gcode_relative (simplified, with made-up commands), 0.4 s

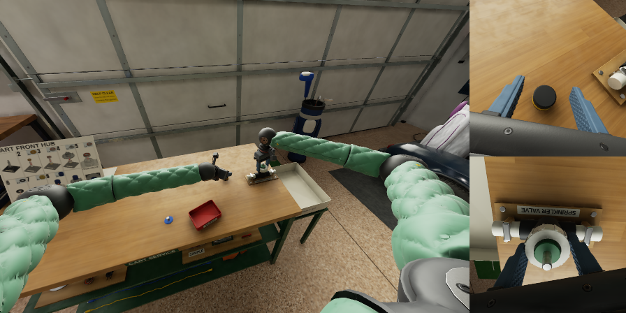R 759 -345 83, 0 0 -100, -32 95 0, 55. L 800 -129 60, 56 -51 -66, -68 -74 0, 64. Head -14 38. Camera 149 -25 698, 76 -19 -62, -24 -97 0

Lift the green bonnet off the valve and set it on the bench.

T1 G91 G1 X-0.5 Y0.0 Z3.0 A0.1 B0.0 C0.3 S44.3
T2 G91 G1 X-0.1 Y-0.4 Z0.1
